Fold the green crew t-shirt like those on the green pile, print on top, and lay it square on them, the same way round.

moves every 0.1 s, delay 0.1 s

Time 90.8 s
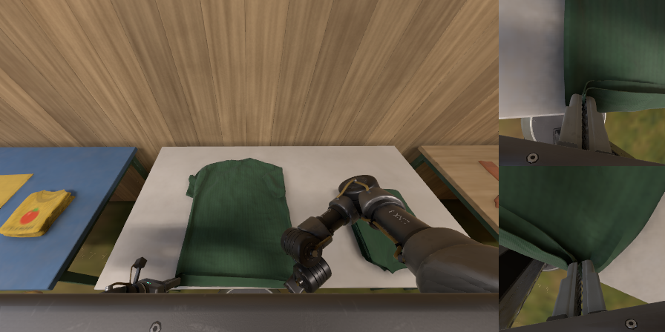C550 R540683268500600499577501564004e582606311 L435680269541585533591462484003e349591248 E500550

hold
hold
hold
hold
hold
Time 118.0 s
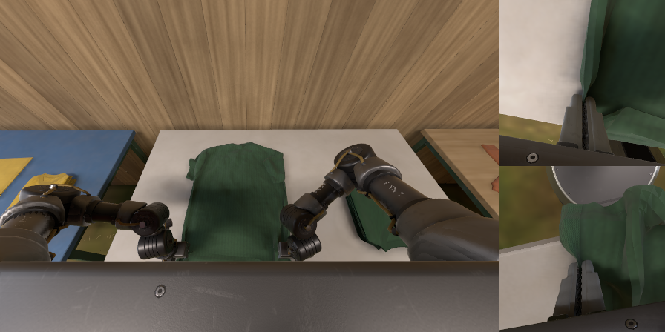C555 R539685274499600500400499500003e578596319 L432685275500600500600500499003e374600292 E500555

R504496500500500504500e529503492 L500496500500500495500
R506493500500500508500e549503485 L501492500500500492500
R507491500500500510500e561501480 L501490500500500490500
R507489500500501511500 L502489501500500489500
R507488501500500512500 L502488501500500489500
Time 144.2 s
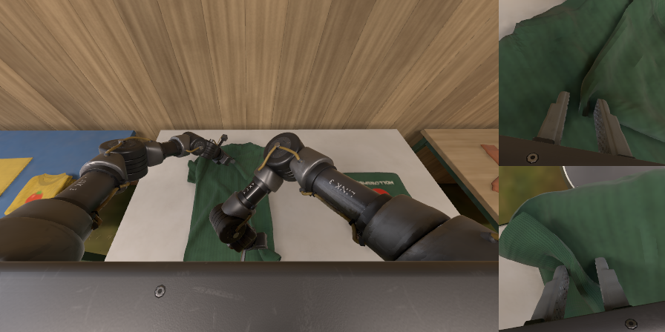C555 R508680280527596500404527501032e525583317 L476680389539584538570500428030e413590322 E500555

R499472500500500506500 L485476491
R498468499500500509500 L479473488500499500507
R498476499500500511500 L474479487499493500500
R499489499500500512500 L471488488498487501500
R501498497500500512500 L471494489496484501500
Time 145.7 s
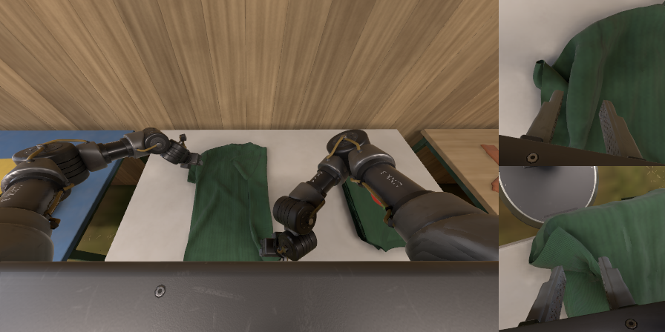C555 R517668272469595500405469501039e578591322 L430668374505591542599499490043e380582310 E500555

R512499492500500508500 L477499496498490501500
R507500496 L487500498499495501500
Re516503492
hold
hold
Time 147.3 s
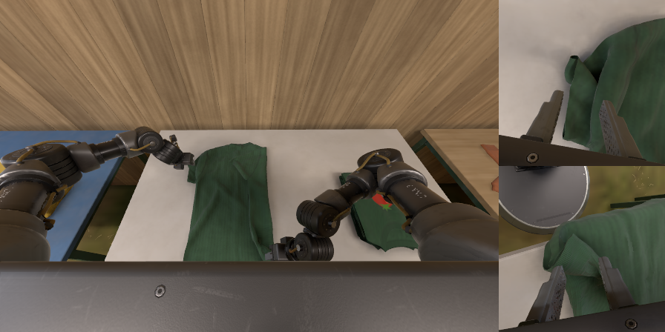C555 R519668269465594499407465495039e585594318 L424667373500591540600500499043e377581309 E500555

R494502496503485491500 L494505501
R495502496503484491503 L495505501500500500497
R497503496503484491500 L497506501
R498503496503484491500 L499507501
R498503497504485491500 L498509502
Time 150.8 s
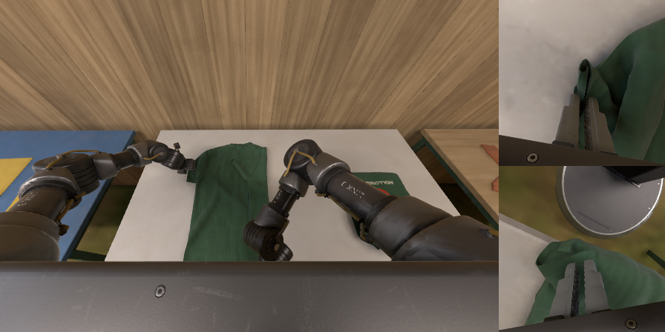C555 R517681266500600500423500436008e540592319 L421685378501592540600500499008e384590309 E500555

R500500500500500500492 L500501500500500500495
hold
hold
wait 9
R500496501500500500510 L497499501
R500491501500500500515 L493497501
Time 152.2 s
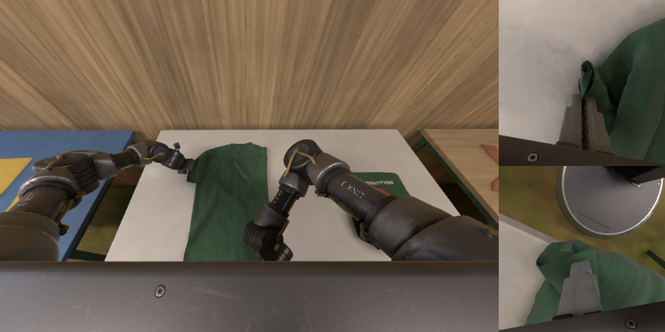C555 R517681266500600500423500436000e540592319 L421685378501592540600500499004e384590309 E500555

R499487500 L489494503
R500485500500500500520 L485493504
R500487499 L483494505
R500491500500500500507 L482497505
R500495501 L483498506
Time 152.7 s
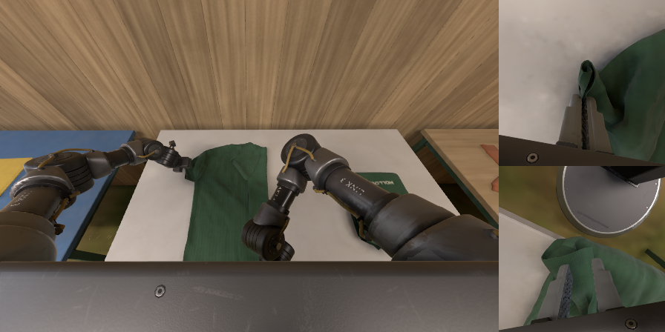C555 R517675266500600500423500436030e537587320 L414683380501592540600500499004e381588308 E500555

R500497501500500500507 L482500507
R499498501 L482501507
R499498501500500500504 L483502507
R499499501 L486501505
L490501504
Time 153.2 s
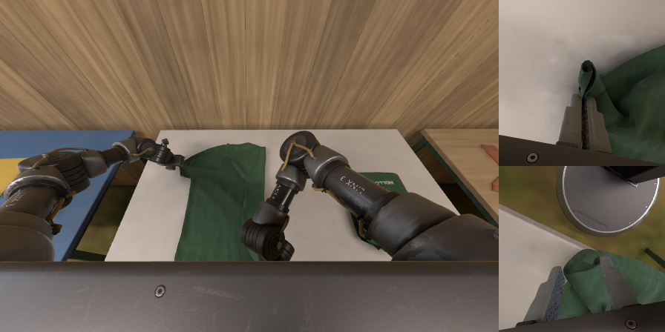C555 R516674266500600500423500436043e536586321 L406683383501592540600500499004e380587308 E500555

R500500501 L494501502
hold
hold
L501500500
hold
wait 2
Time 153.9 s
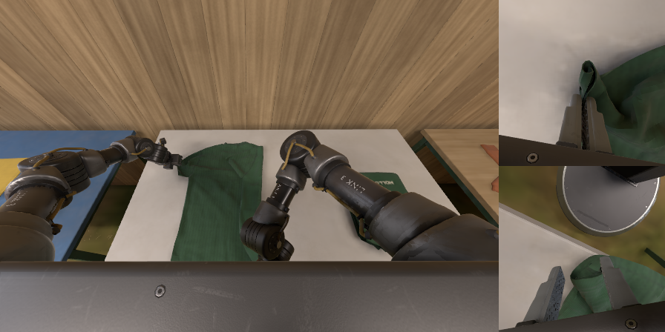C555 R516674267500600500423500436043e536586321 L404683384501592540600500499004e381587308 E500555

L499500500
hold
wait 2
R495500500
R489501501500501500500
R482502502500502500500
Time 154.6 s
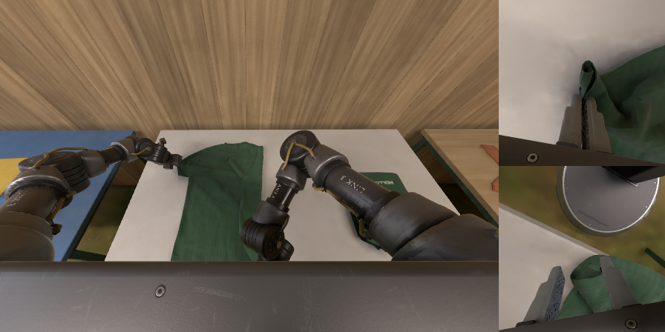C555 R514674267500600500423500437043e535585321 L403683384501592540600500499004e380587308 E500555

R478503503500503500500
R477506503500504500500
R480510502500505500500
R488517501
R496521500
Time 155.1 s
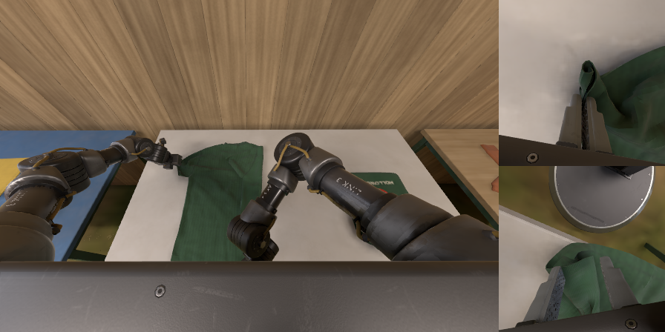C555 R505677268500600500419500441043e532588318 L403683384501592540600500499004e381587308 E500555

R500520500e513521494
R501514500e513520494
R501508500
L500500500
hold
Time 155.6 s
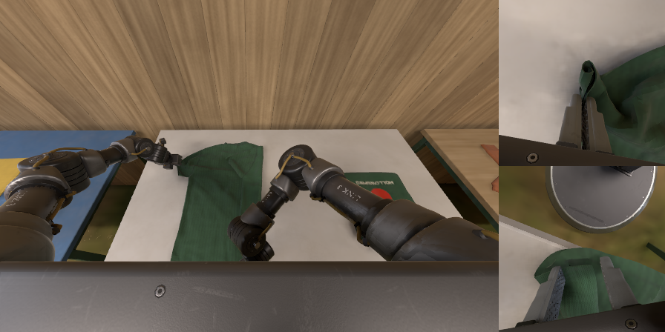C555 R505684268500600500419500442043e536595316 L403683384501592540600500499004e380587308 E500555

hold
hold
R500500500500500500489
hold
hold
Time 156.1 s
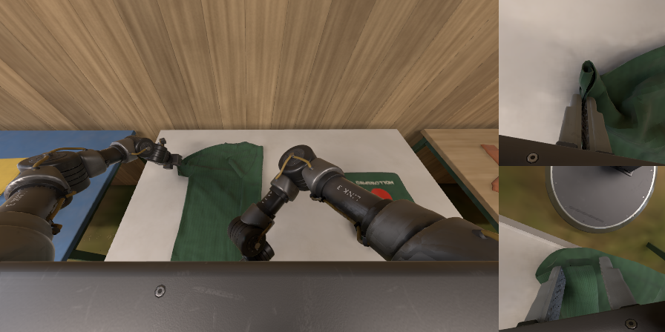C555 R505684268500600500419500442032e536594316 L403683384501592540600500499004e380587308 E500555

hold
R500501500500500500490
hold
hold
R500500499500500501497
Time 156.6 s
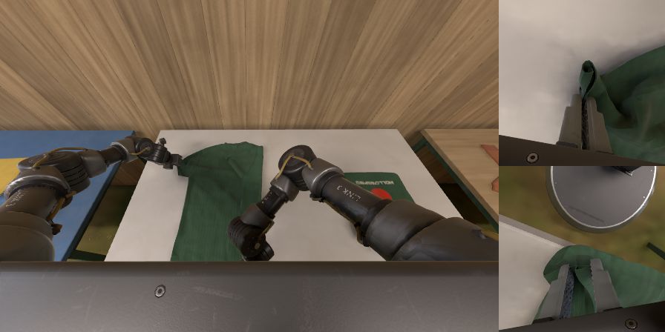C555 R505684268500600500419500442022e536594316 L403683384501592540600500499004e380587308 E500555

hold
hold
hold
R500501500500500500491
hold
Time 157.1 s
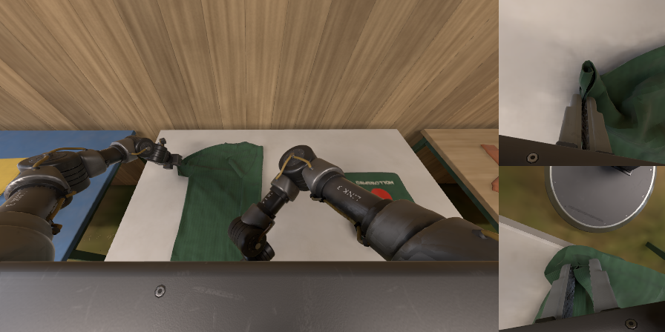C555 R505684268499600500419500442010e536595316 L403683384501592540600500499004e380587308 E500555

hold
hold
R500500500499500500495
R500500500499500500495
hold
R500501500
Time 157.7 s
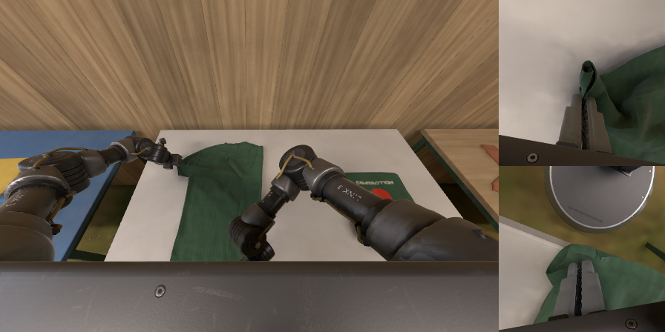C555 R505684268500600500419499442003e537595316 L403683384501592540600500499004e380587308 E500555

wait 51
R500500500
hold
hold
hold
R500497500500502500500 L502493500500500499500
R499493500500503500500 L505486500500500498500
R498488499500505500500 L508476500500501496500
R498485497500506500500 L511471500500501494500
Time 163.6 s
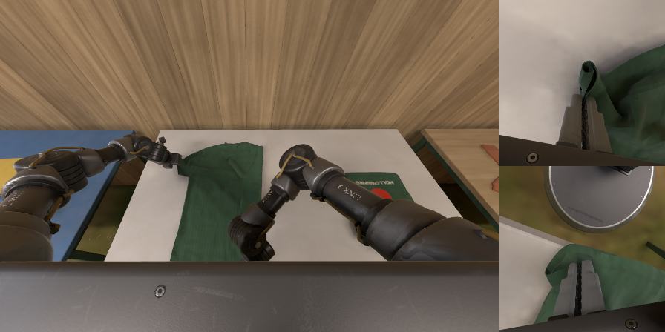C555 R504682268499600500417499444003e536593317 L405680384502592540600498499004e378584307 E500555

R498484497500507500500 L514468500500501492500
R497485497501508500500 L518468500500502492500
R497488498501508499500 L520470500500502493500
R496492497500509499500 L523472500500501495500
R495495496499509500500e491494499 L525476500500500499500e503487508
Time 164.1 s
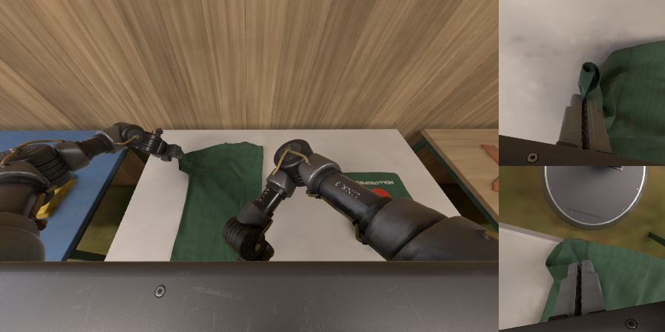C555 R503675267500600501411500455003e531589317 L413664384514590540599486496004e374578307 E500555

R494497496500509500500e489493499 L527477500500500503500
R494498496500508500500e487491498 L529479500500499505500
R494498496500508500500e487492497 L530482500500499505500
R494498496500508500500 L530485501500499505500
R493499496500508500500 L531486500499499505500
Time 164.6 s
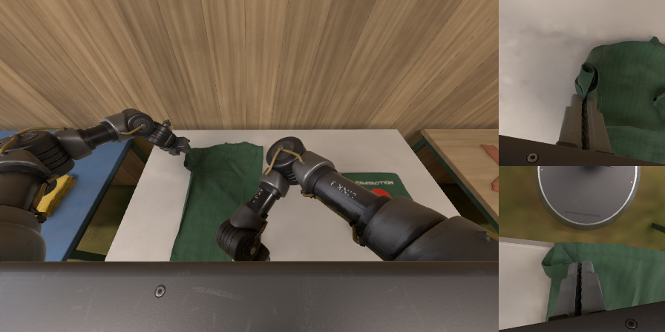C555 R500674265500600500405500469003e525586316 L427654384509591541600491497004e380573314 E500555

R493499496500508500500 L532488500500499505500
R494499496500508500500 L533491500500499505500
R495500496500508500500 L534495500500499505500
R495501497500507500500 L534498500500499505500
R495502498500507500500 L533504500500499504500
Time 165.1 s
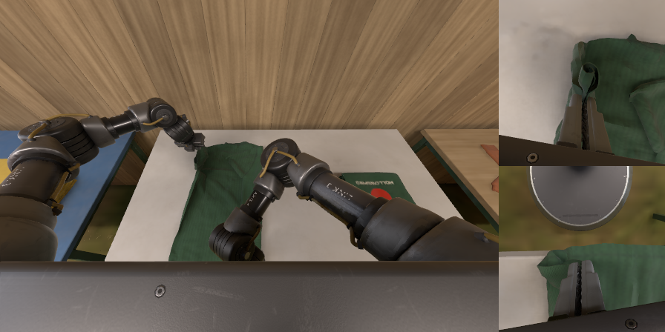C555 R497674263500600500401500483003e522587314 L443649384501591541600500499004e395572323 E500555

R496503498500506500500e502509496 L533509500500499504500
R496504498500506500500e505514496 L532513499499499503500
R497505498500505501500e506515495 L531516499500499503500
R497506498500505501500e504511496 L530518500500499503500
R497506498500505500500e502508496 L529518500500500503500
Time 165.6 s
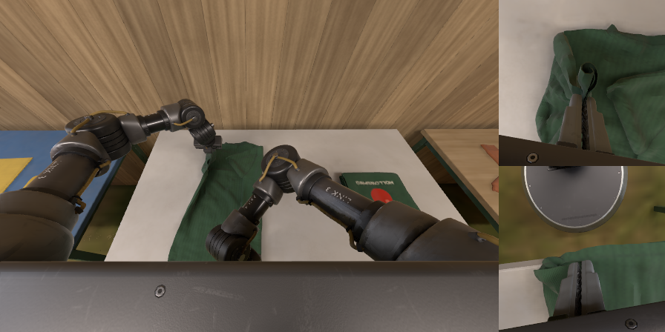C555 R495676262500600500400500493003e524592312 L459655383494591540600506501004e413576328 E500555

R497506499500506500500e502508496 L528518500500500503500
R498506499500505500500e504510496 L528520499500500503500
R499505499500503500500e504509496 L528521500501499503500
R499505500 L527522500501499503500
R499505500 L526524500500499503500
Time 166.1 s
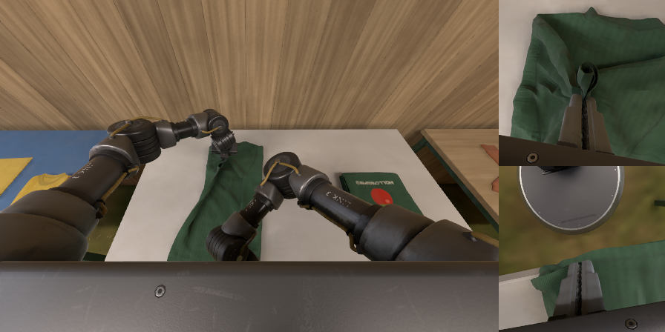C555 R494679262500600500400500500003e525596310 L473665383489591540599511501004e431582328 E500555

R499505500 L524525499500500503500
R498505500 L522526499500500503500
R499505500 L520526499
L516522500501499502500
R500502500 L512516500
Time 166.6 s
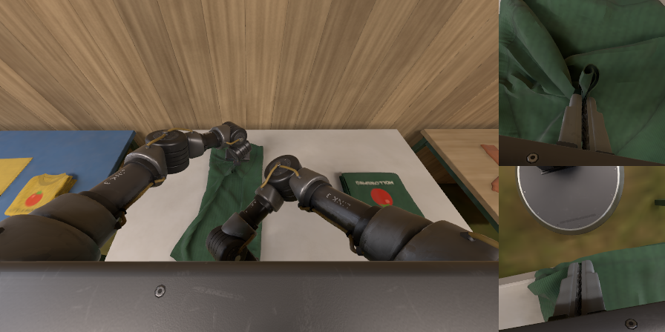C555 R493681262500600500400500500003e526598310 L484678383485591540599516502004e449588324 E500555

L507508500
L502503500
hold
hold
hold
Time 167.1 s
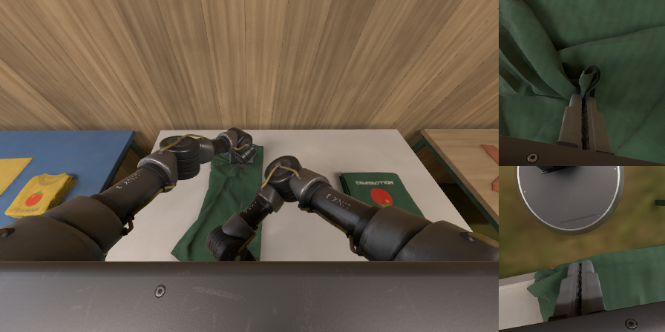C555 R493682262500600500400500500003e526598310 L486681383484590541599517503004e453590323 E500555

hold
R501498499
R502495499 L499500500
R503491498
R505490498 L498500500
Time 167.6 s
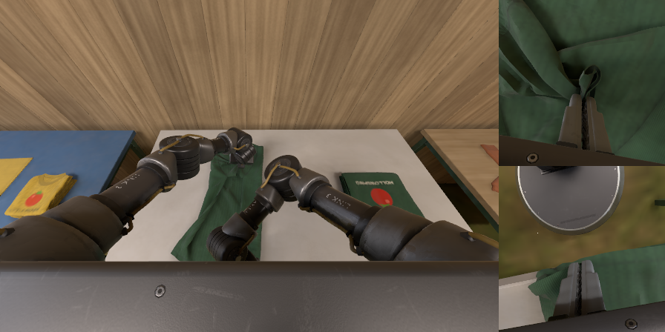C555 R494679261500600500400500500003e526597310 L486681383484590541599517503004e452590323 E500555

R506494498e497494503 L497501500
R507499498e498494503 L496501500
R506506498e498497501 L497502500
R504510499e500499500 L499503500
R502511500e501502499 L499503499
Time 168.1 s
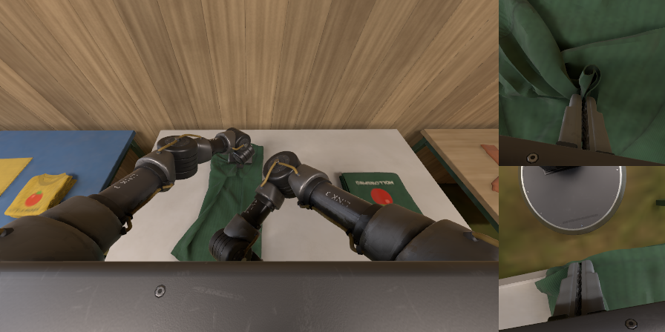C555 R496680260500600500400500500003e525595311 L485682383484590540599517503004e451590323 E500555

R501508500
L500501500
hold
L500501500
hold
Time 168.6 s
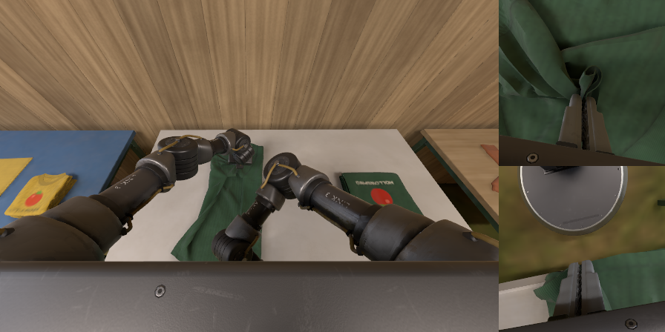C555 R497682260500600500400500500003e525596311 L485682383484590541599517503004e451590323 E500555

hold
R500500500500500500513 L500500500500500501512
hold
hold
hold
hold
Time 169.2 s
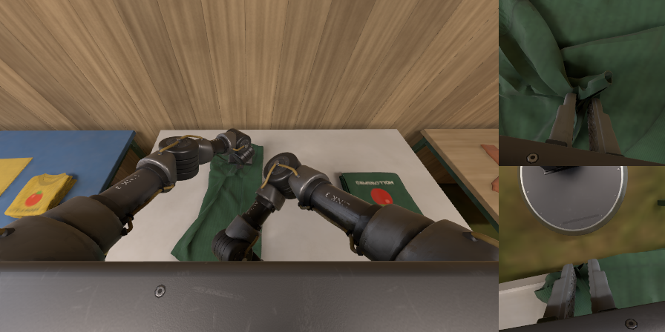C555 R497682260500600500400500500016e525596311 L485682383483590541598518503016e452590323 E500555

hold
R500499500500500500516 L500499500500500500517
hold
hold
hold
hold
